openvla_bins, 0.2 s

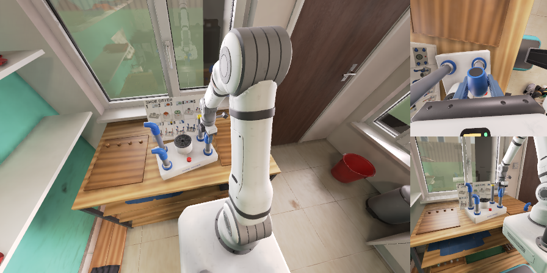R 17 9 770, 0 66 75, 39 70 -61, 41. Base. Head -12 49. Camera 790, 0 -66 -75

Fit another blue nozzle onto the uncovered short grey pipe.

129 131 131 128 128 128 66 128 128 128 128 128
